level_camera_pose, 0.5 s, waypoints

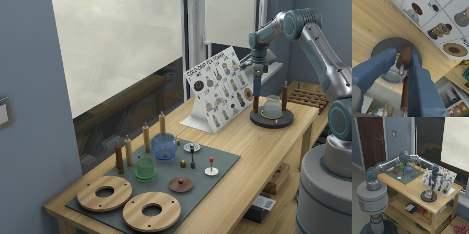R 342 824 1813, 0 100 0, 20 0 98, 31. Base. Camera 946, -2 46 89, 100 4 0
R585706703500600500520500598031 B500500500

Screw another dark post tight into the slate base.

R582706702500600500421499561031
